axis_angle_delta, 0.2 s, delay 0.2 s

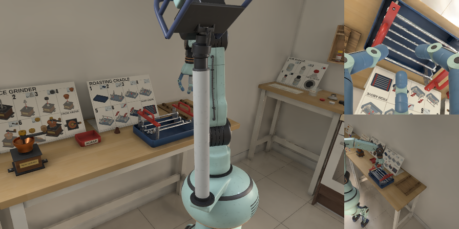R 261 -280 1186, 0 0 -100, 35 94 0, 40, tips 0 -28 147, 25 14 147, -24 13 146. Base. Camera -364 913 1604, 47 -79 -39, -84 -54 6

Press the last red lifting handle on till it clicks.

done
